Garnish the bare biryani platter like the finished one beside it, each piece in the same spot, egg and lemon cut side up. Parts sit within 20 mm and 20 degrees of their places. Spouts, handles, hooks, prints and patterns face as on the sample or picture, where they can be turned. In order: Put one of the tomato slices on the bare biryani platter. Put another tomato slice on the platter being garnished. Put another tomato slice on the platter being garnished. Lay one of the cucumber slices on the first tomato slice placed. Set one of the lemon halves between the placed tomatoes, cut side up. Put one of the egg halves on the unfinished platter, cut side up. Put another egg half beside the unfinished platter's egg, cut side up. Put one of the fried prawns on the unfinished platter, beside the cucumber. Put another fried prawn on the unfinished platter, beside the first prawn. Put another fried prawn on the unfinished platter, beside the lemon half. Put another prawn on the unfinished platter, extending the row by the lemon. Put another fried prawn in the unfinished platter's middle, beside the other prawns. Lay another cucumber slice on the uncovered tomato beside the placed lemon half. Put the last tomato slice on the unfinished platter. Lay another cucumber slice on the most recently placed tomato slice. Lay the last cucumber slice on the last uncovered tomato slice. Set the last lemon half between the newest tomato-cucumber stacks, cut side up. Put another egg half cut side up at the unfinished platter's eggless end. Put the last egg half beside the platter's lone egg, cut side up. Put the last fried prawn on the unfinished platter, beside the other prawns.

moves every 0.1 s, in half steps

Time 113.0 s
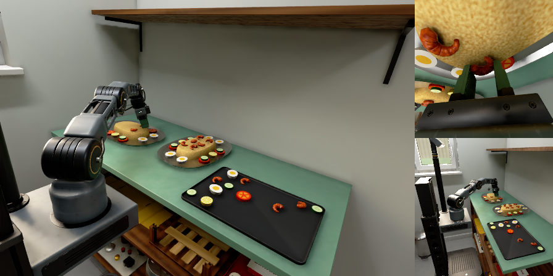C521 R422604551525597507472501596033e414548463

R500510500502500499515
hold
hold
hold
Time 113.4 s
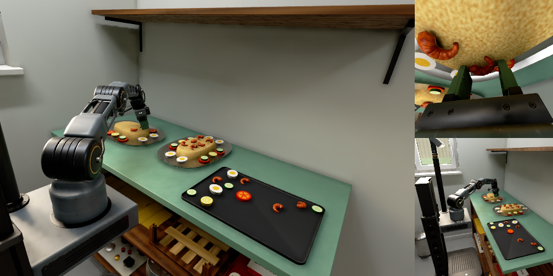C521 R422605551525596507472500596048e414548463

hold
hold
R500500500
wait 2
R500482500
R505464496
R525456478501502502500
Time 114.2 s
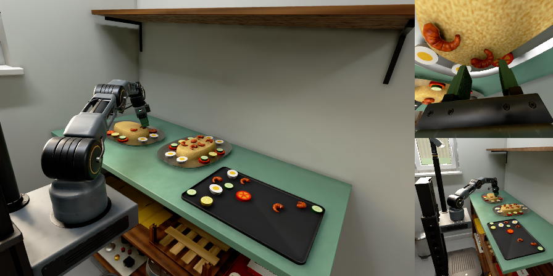C521 R422601550525596508472500596048e414546463

R553466455499504503497
R577478436499508503500
R589490424498512501500
R595496418498514501500
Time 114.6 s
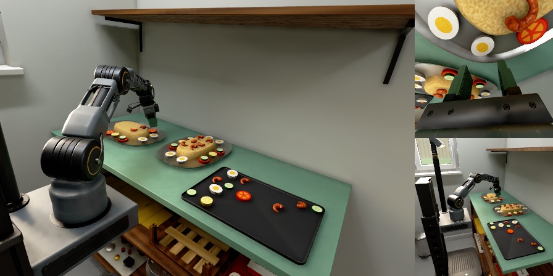C521 R438597537524597506478500598045e421528454

R597498417499516503500
R597500417499516503500
R597500417499518503500
R595500418499520503500
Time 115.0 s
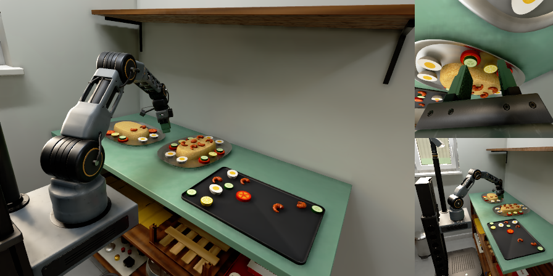C521 R459597520523597503490499600045e429517443

R597500417499520503500
R595500418499520503500
R595500418499522503500
R595500418499522503500
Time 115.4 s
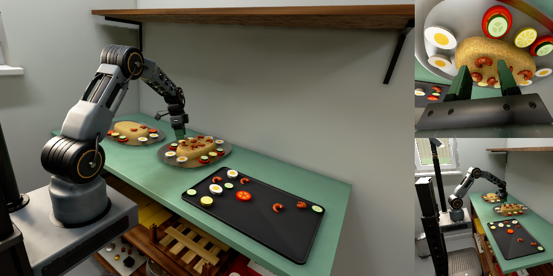C521 R479597503521598499505500600045e437511435

R595500418499522503500
R597500417499522503500
R596500419499522503500
R598502419501522502500
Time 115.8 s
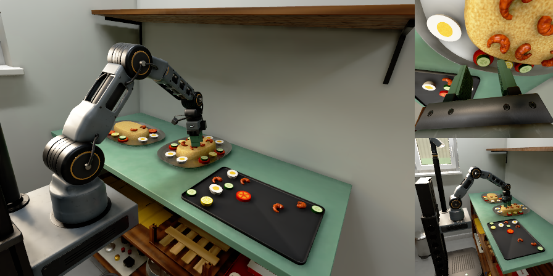C521 R499597486518598496521500598045e445509428

R595502418501522502500
R595500418501522502500
R596500419499520503500
R596502419499520503500
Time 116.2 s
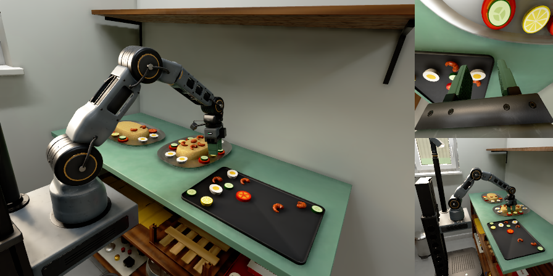C521 R516597471516599494534500594045e454510422

R596504419501518502500
R594510420501516502500
R592518421501514502500
R584532427501514502500
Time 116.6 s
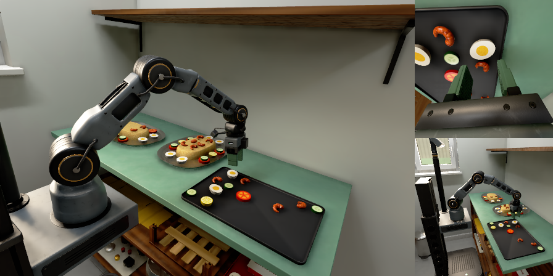C521 R538600452512599493546500589045e464515417

R572542439500512500500
R547544462
R523540482500504500500
R507524495
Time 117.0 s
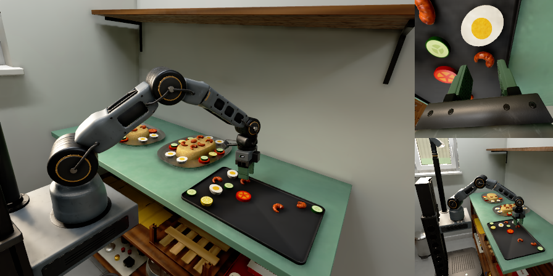C521 R547609445511599493551500586045e472522415

hold
hold
hold
R502518499500502500500
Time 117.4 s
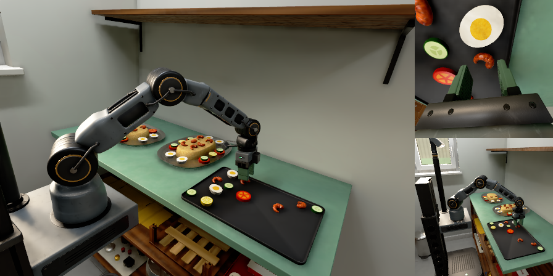C521 R547609445512599493551500586045e473523415

R505534496500502500497
R505536496500502500500
R503522497
R499512498
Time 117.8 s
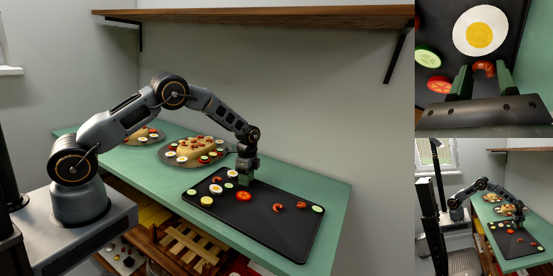C521 R548615444512599493552500585042e475526415

R500504500500500500497
R500500500
R500500500500500500497
R500500500
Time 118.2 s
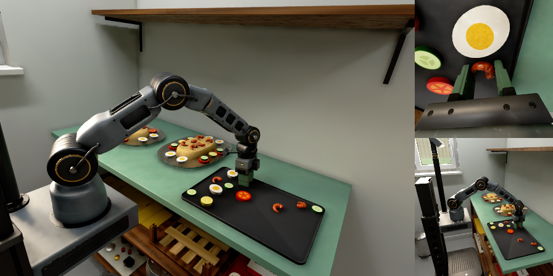C521 R548616444512599493552500585036e475526415

R500500500500500500497
hold
hold
hold
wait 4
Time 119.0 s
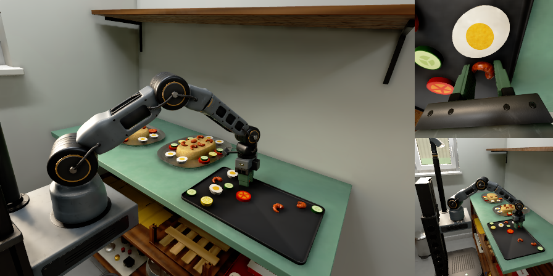C521 R548616444512599493552500585034e475526415

R500480500
R497458503
R481432512500496500500
R464422527500490500500
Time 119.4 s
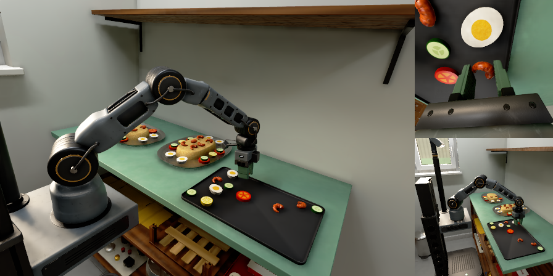C521 R545606446512599493550500586034e472522415

R435428546500486500500
R413448561500482500500
R400470571500480500500
R396486573500478500500
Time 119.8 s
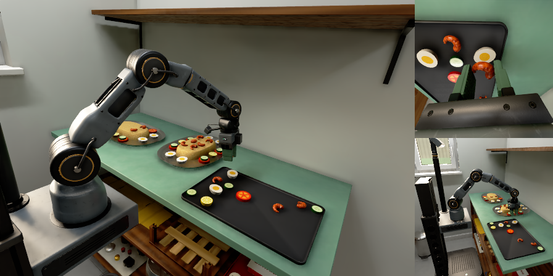C521 R530596457513599495540500591034e460512416

R393496575500478500500
R393500575500476500500
R393502575501474502500
R395502574501474502500
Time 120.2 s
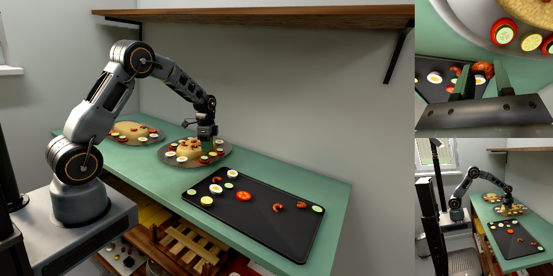C521 R505596474514599497522500598034e449507420

R395500574501472502500
R394500576500472500500
R395500576500472500500
R395500576501470502500
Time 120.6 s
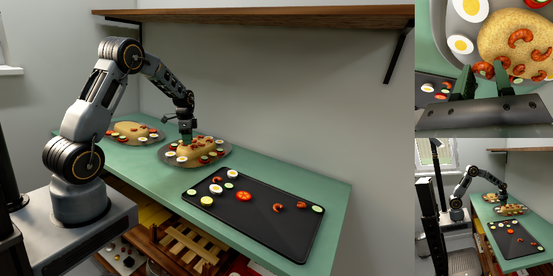C521 R483596489515599500502500600034e440505425

R395500574501470502500
R393500575501470502500
R395500574500472500500
R395502574500472500500
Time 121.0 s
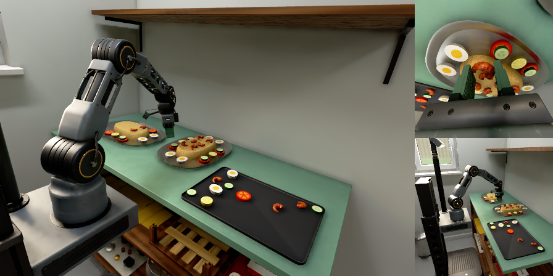C521 R463596503514599502483500599034e432507431

R395502574501472502500
R394500576501472502500
R395500576500472500500
R393500575500474500500
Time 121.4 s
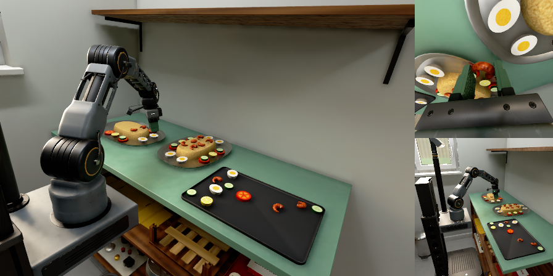C521 R438596520514599505461501592034e424512439

R395500574501476502500
R395500574501476502500
R395502574500478500500
R395504574500480500500
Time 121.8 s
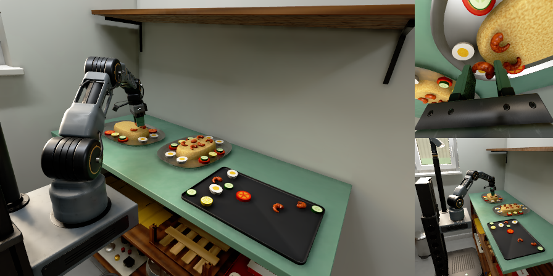C521 R419596533512599507448501586034e416522449

R401506569501484502500
R411508562501486502500
R433510546502490499500
R455512532502494499500
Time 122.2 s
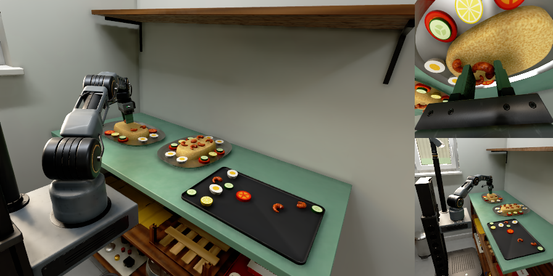C521 R399598546512599508439501580034e407538459

R480508515
R494502507501498502500
hold
hold
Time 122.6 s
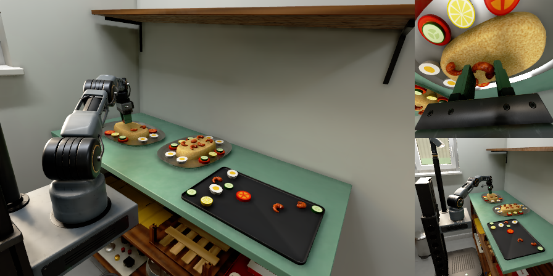C521 R398598548511599508438500579034e406542460

hold
hold
R499514503
R499528503
R499536503
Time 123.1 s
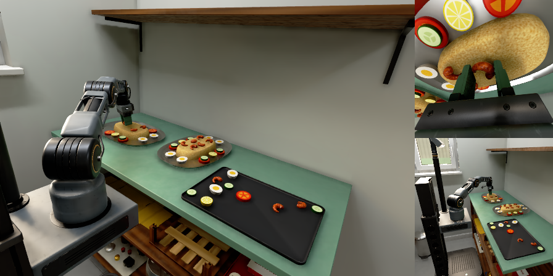C521 R398602548511599508438500579034e406544461

R501530502
R500520500
R500510500500500500513
R500504500
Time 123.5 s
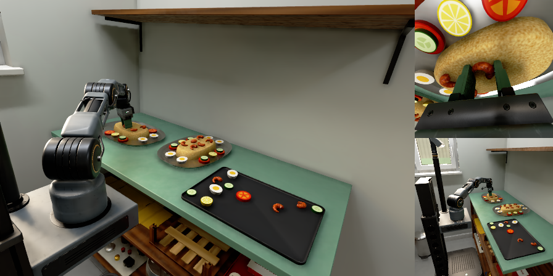C521 R397606548511599509439500579034e406545461

hold
hold
hold
hold
